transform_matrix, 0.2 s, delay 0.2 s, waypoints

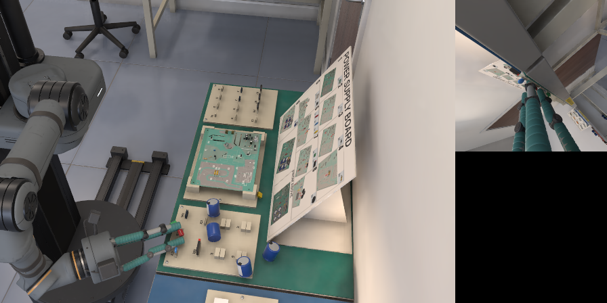R 444 -255 831, 85 53 -3, -2 -1 -100, 28. Base. Camera 655 -861 1775, -10 67 -73, 99 15 0
matrix: 0.530 -0.024 0.848 0.444 -0.848 -0.010 0.530 -0.255 -0.004 -1.000 -0.025 0.831; gripper: 0.028
base: 0.000 0.000 0.000

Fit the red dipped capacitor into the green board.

matrix: 0.522 -0.024 0.853 0.444 -0.853 -0.018 0.522 -0.256 0.003 -1.000 -0.030 0.831; gripper: 0.019
